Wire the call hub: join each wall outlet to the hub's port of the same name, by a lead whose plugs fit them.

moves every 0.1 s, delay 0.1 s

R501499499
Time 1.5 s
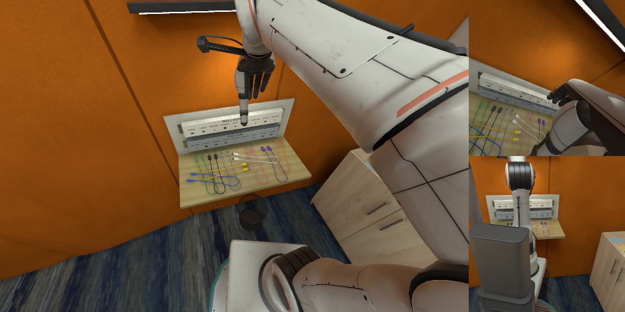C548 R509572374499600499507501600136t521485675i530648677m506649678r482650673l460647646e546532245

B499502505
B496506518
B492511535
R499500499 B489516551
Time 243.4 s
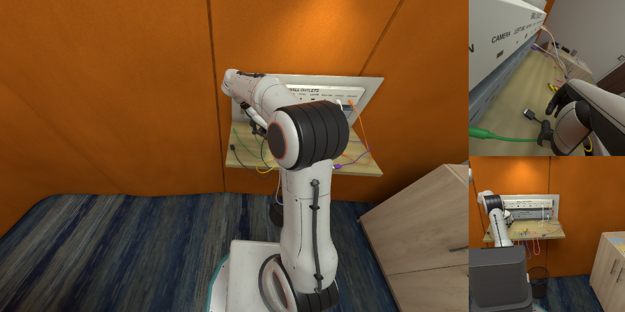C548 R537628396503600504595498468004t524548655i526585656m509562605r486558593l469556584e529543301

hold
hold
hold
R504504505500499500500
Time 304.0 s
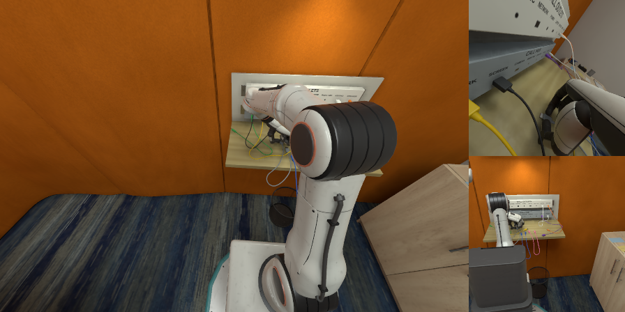C548 R560636395508600503600492498003t524550654i525584657m509564589r486561580l469559573e536538292

Rt500493501i499506500m500499502r500499502l500499502
Rt501492501i499505500m500499508r500498506l501498505
Rt501492502m500497511r500499505l500499504
Rt501493502m500498510r500498509l502497505
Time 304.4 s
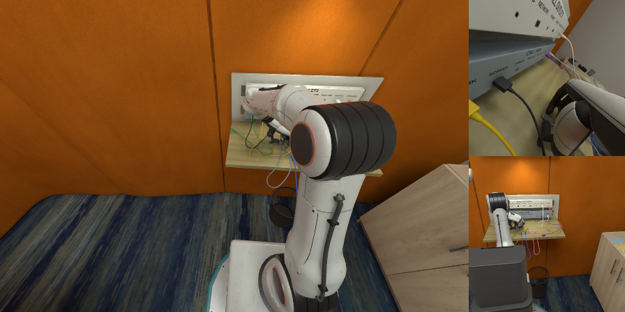C548 R560636395508600503600492498010t524545653i525590657m509563595r486559584l469557576e536538292

Rm500500507l502497505
Rt500495502m500500503r500499506l501498504
R500500499i500499500m499501503r500500503l500500503
R500495498t500496503r500500502
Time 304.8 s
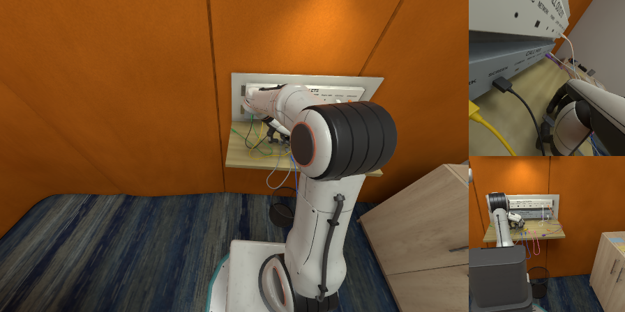C548 R560636395508600503600492498012t525542654i525590657m509561603r486557592l470554582e536538292

R500490496t500501502i500497500l500501502
R499489490501500501500t500506500i501495500
R499492483501500503500t500507499i501495500m500500501
R499494478500500503500t500505499
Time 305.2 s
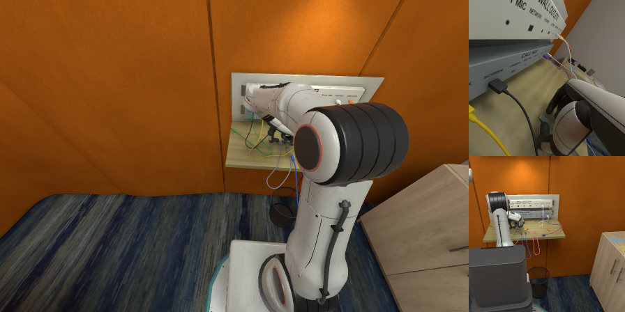C548 R559633392507600504600493498009t525544655i525587657m509562605r486557594l469555584e536537289

R499495479500500503500
R499497486t500502500
R500499495499500501500t500499499i500497499m500500499r500500499
Rt499500500i500499500m500501500r500500501l501500500
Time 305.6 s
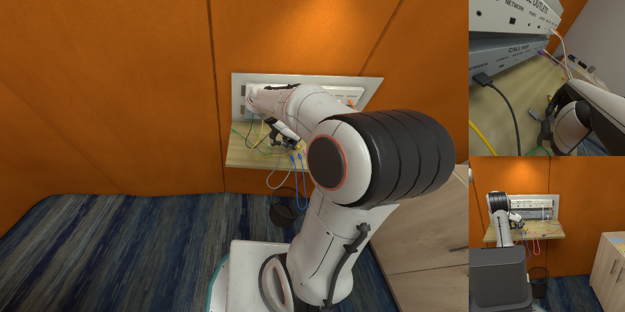C548 R558631385503600504600497498004t525548655i526585657m509561605r486557594l469555584e538534281

Rt500501500r500500501
Rm500500501
Rt500501500
R501502500500503500500
R500507502500507500500
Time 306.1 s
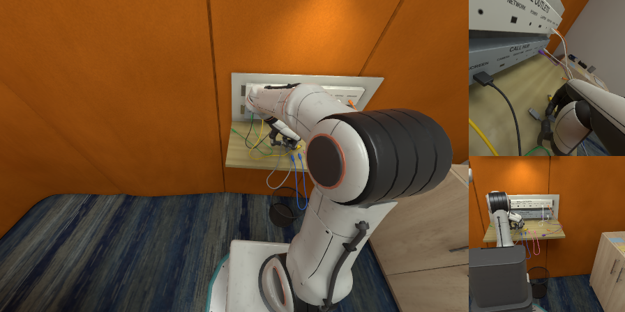C548 R558631385503600503600497498004t524548655i526585657m509562605r486557594l470555584e537534281

R500509503500508500500
R500509501
R501507500
R501506499
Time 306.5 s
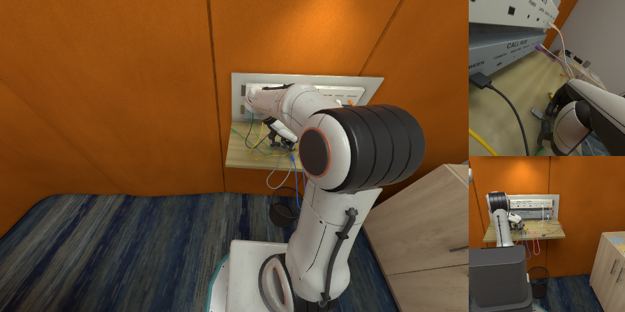C548 R558635386503600503599497489003t524548655i526585657m509561605r486557594l470555584e537535286

R500505499
hold
Ri499500500
Rt500504500i500495500
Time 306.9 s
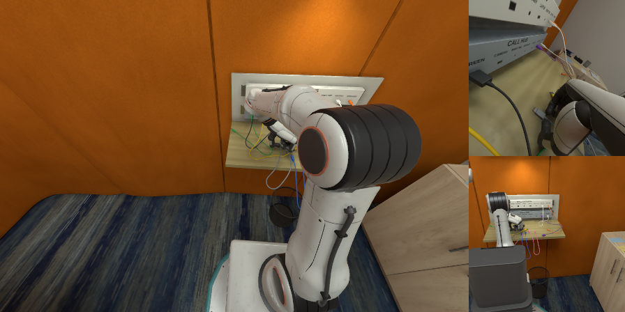C548 R558636386503600503599497490003t524549654i526584656m509561605r486557594l470555584e537536287

hold
hold
Rt500503501i500496501
Rt500499500i500499500r500500499
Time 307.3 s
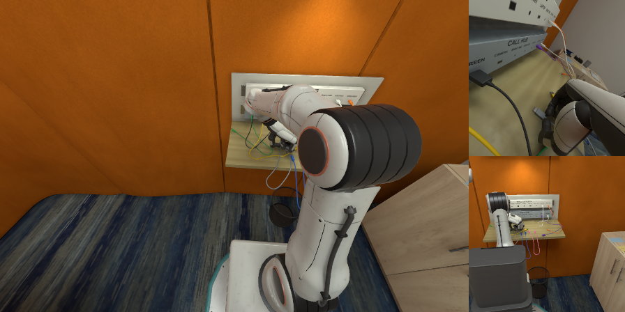C548 R558636386503600503599497490000t524552654i526581656m509561605r486557594l470555584e537536287

Rt501502498i501497498m500501497r500500496l500500497
Rt501505497i501494497m500499495l501500496
Rt501506497i501494497m500500495r500500496l501501496
Rt500505499i500496499m500500495r500500496l501501496
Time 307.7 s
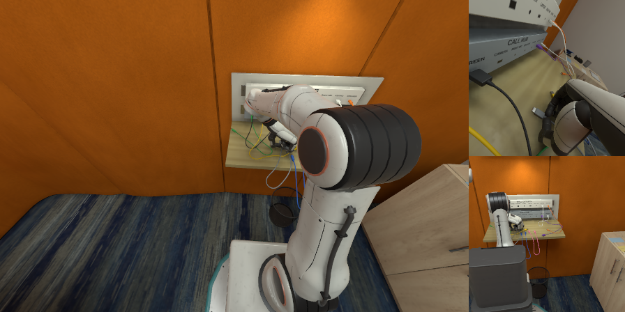C548 R558637386503600503599497490000t525554652i527577654m509562602r486557591l470556582e537536287

Rt500501501i500499501m500500495r500500496
Rt500500501i500500501m500500496r500501496l500501497
Rt500501501i500499501m500501498l500501499
Ri500499500m500501501r499502499
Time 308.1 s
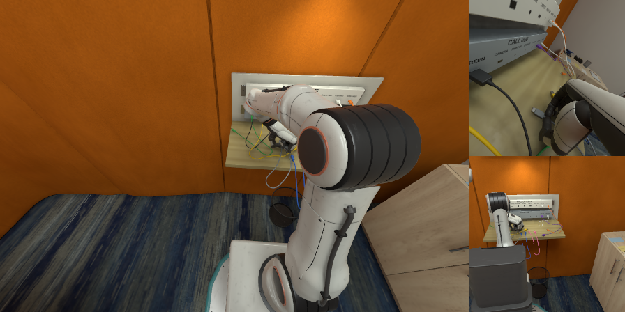C548 R558637386503600503599497490000t525555653i527576655m509561596r486557587l470557578e537536287

hold
Rt500502500r500500501l500499501
R501499498
R501494497
R501488499501501500500i500498500m500500501
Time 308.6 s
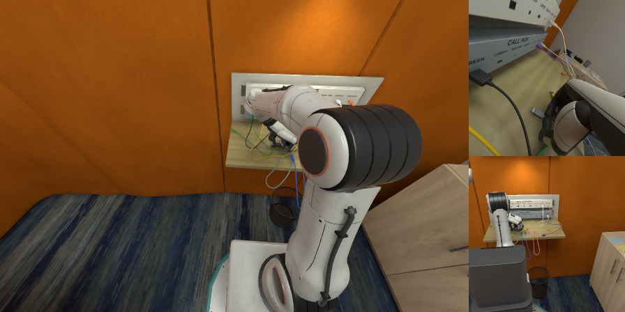C548 R558636386503600503599497490000t525556653i526577655m509562597r486558586l469557578e537536286

R501485504503501500500i500497499m500500499r500501499l501501500
R503483511506500500500t500502499m500501497r499501497l501501498
R504480518509500499500m500501496l501501497
R507480524510501499500m500501496r500501497l500501497
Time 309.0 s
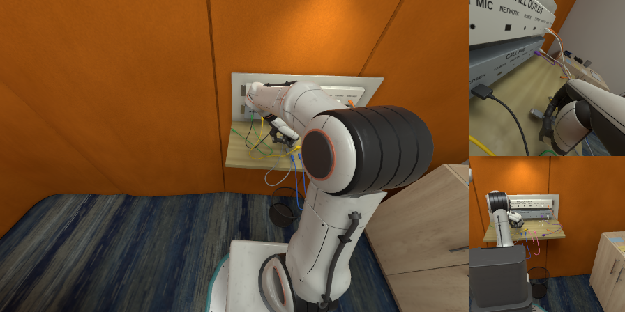C548 R559631389503600508599498489000t525556654i526576656m509563595r486559585l470557577e537535284

R510485530508501500500r500501497l500501498
R512492529t500503499m500500498r500502498l500501498
R511498523502500500500t501504499i501496499m500500498r499502498
R507500514t501505498i501495498
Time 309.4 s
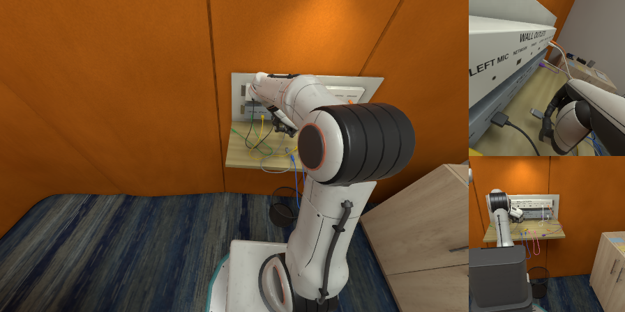C548 R563624402504598518599498487000t525556654i526576656m509563591r486560581l469559574e537536289

R503499506t501506497
Rt501505497r500500499l500500499
Rt500503499i500498499
Rl501500500
